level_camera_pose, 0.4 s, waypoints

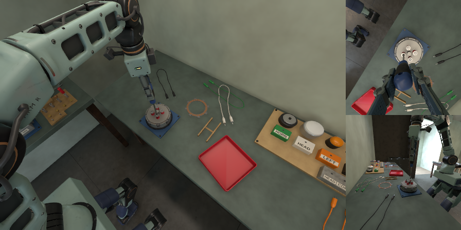R -126 436 383, 2 100 0, -17 0 99, 31. Base. Camera 689, -7 84 53, 100 9 0
R469609346502600500483500599031 B500500500

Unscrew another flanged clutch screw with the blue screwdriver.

R468607346502600499533501595001
